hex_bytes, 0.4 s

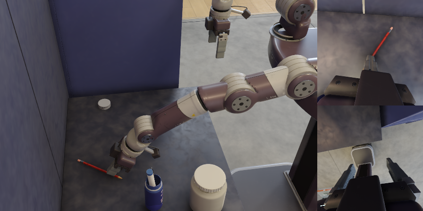R 208 696 1102, 0 100 0, -15 0 99, 94. L -148 920 718, -50 86 1, 2 0 100, 0. Camera 944, 0 66 75, 100 0 0

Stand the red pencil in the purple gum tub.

8087FD80280080080000083C7FC7387FE828800FC0
